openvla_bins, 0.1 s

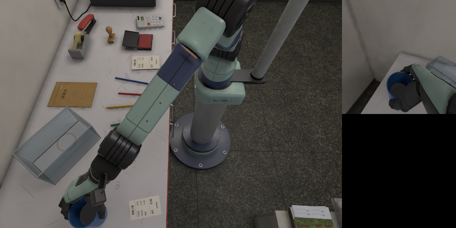R -224 268 542, 2 88 48, -100 3 -2, 64, tips 16 9 124, 21 87 126, 4 89 125, -13 85 122, -28 84 109. Camera 1529, 0 -50 -87

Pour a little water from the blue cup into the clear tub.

122 112 125 128 129 130 131 128 128 128 128 128 128 128 128 128 128 128 128 128 128 128
